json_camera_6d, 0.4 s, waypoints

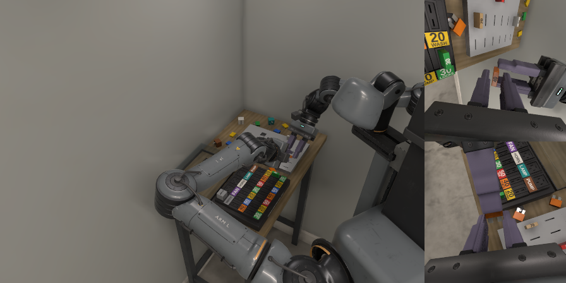R 299 43 1209, -42 89 17, -71 -43 55, 28. L 274 51 1183, 58 11 81, 38 -91 -15, 22. Base. Camera 948, -7 -77 -64
{"right": {"position": [0.299, 0.043, 1.209], "rotation": [-0.566, -0.111, -0.817, -0.713, -0.433, 0.552], "gripper": 0.028}, "left": {"position": [0.274, 0.051, 1.183], "rotation": [-0.724, -0.390, 0.568, 0.377, -0.914, -0.147], "gripper": 0.022}, "base": [0.000, 0.000, 0.000]}

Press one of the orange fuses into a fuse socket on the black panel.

{"right": {"position": [0.298, 0.042, 1.209], "rotation": [-0.566, -0.111, -0.817, -0.711, -0.435, 0.552], "gripper": 0.024}, "left": {"position": [0.276, 0.052, 1.187], "rotation": [-0.727, -0.399, 0.558, 0.389, -0.910, -0.145], "gripper": 0.000}, "base": [0.000, 0.000, 0.000]}
